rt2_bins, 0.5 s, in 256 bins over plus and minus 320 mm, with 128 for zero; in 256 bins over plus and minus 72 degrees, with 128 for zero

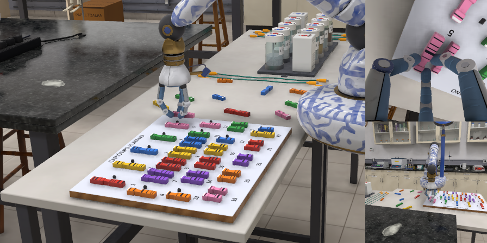R 567 121 904, 0 -1 -100, 1 100 -1, 18, tips 0 -18 146, 14 8 145, -15 8 146. Base. Camera -128 1631 1506, 38 -85 -35, -92 -39 -5

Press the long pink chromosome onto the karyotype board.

0 129 130 126 128 128 128 249 128 128 128 128 128 128 128 128 128 128 128 128
